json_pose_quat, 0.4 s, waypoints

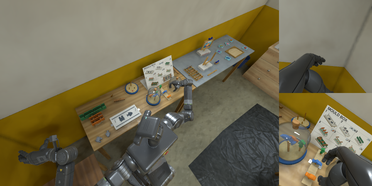R 270 -641 987, 2 13 -99, 99 -16 0, 39, tips 15 19 124, 24 73 126, 7 73 125, -10 40 66, -22 39 60. L 385 491 1386, 86 11 -50, -3 -97 -25, 96, tips 15 12 123, 21 -106 124, 4 -106 125, -13 -107 122, -28 -104 102. Base. Camera -91 214 2139, 40 -40 -83, -68 -74 3
{"right": {"position": [0.270, -0.641, 0.987], "rotation": [0.043, -0.759, -0.648, -0.051], "gripper": 0.039, "thumb": [0.015, 0.019, 0.124], "index": [0.024, 0.073, 0.126], "middle": [0.007, 0.073, 0.125], "ring": [-0.010, 0.040, 0.066], "little": [-0.022, 0.039, 0.060]}, "left": {"position": [0.385, 0.491, 1.386], "rotation": [0.104, -0.862, 0.075, -0.491], "gripper": 0.096, "thumb": [0.015, 0.012, 0.123], "index": [0.021, -0.106, 0.124], "middle": [0.004, -0.106, 0.125], "ring": [-0.013, -0.107, 0.122], "little": [-0.028, -0.104, 0.102]}, "base": [0.000, 0.000, 0.000]}

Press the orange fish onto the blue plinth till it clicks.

{"right": {"position": [0.270, -0.641, 0.919], "rotation": [0.043, -0.756, -0.651, -0.051], "gripper": 0.029, "thumb": [0.015, 0.024, 0.124], "index": [0.024, 0.068, 0.125], "middle": [0.007, 0.069, 0.125], "little": [-0.021, 0.039, 0.060]}, "left": {"rotation": [0.103, -0.862, 0.074, -0.490]}}
